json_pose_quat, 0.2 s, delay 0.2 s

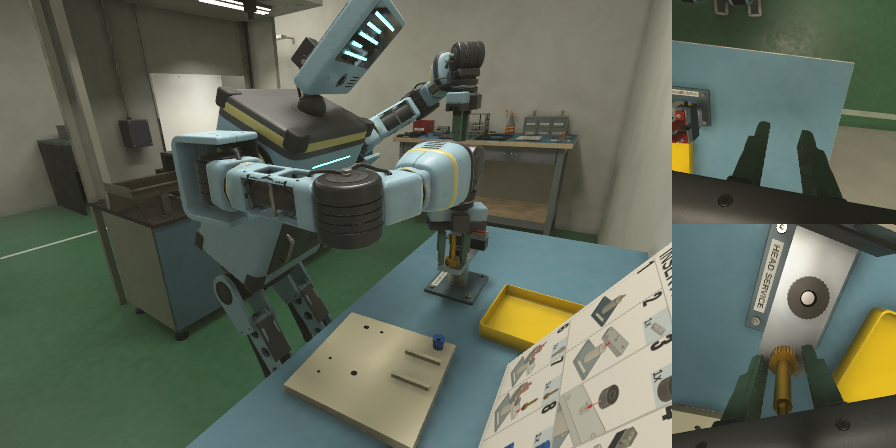R 469 -15 98, -1 1 -100, 89 46 0, 35. L 389 319 315, 0 1 -100, 18 98 1, 28. Base. Camera 625 -714 434, -51 79 -34, 85 53 -4
{"right": {"position": [0.469, -0.015, 0.098], "rotation": [0.005, -0.519, -0.855, 0.000], "gripper": 0.035}, "left": {"position": [0.389, 0.319, 0.315], "rotation": [0.002, -0.092, -0.996, -0.003], "gripper": 0.028}, "base": [0.000, 0.000, 0.000]}

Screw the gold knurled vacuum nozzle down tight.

{"right": {"position": [0.469, -0.015, 0.099], "rotation": [0.004, -0.080, -0.997, 0.002]}, "left": {"position": [0.389, 0.320, 0.314]}}
